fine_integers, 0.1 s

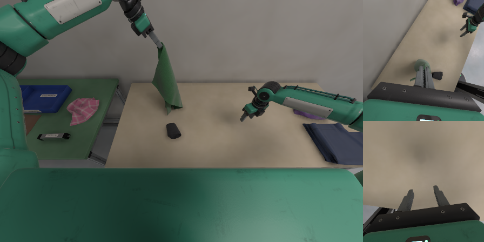R 522 -382 960, 0 1 -100, 35 -94 0, 54. L 698 100 1281, 16 -47 -87, -95 -32 0, 3. Base. Head 0 57. Camera 126 -1 1549, 54 0 -84, 0 -100 0
52202,-38239,96015,-30862,-5562,-71,5361,69849,9981,128130,22579,-16112,6031,259,0,0,0,12,10000

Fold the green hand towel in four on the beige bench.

52197,-38241,96017,-30862,-5563,-72,5361,69860,9977,128140,22561,-16130,6038,250,11,-26,0,29,9993
